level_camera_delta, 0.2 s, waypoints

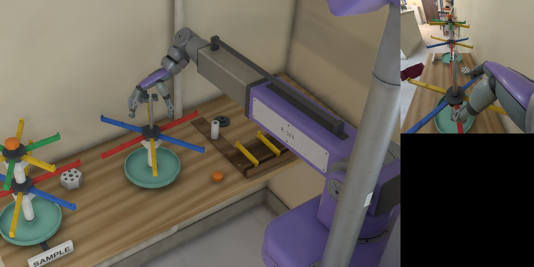R -105 1090 1309, 4 86 -50, -100 1 -7, 93, tips 15 -8 122, 21 102 119, 6 100 123, -9 32 78, -19 33 70. Base. Camera 1297, 2 66 75, 100 -3 0

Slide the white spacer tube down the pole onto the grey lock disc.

R500500500t500498499i502501499m501505500r500500500l500500500 B500500500
